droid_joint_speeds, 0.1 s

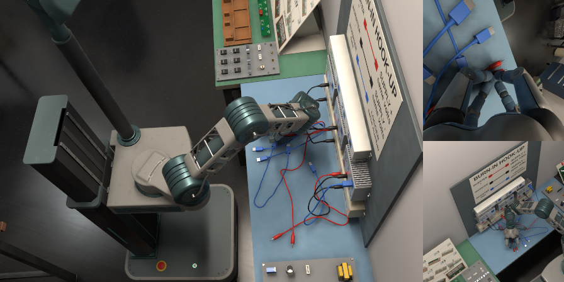R joints 32 -58 46 91 -46 54 -45, 437 209 28, -45 25 -86, -19 91 37, 13, tips 0 -16 157, 16 0 157, 0 16 157, -17 0 157. Torso joints 528. Base. Camera 469 -579 1377, -15 48 -87, 99 3 -16

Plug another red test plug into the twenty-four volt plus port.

[0.02, -0.04, -0.02, 0.04, 0.03, -0.03, -0.01, 0.86, 0.000, -0.021, -0.002, 0.019, 0.000, -0.001, 0.000, 0.019, -0.001, -0.023, 0.000, -0.001, 0.000, 0.000, 0.000, 0.00]
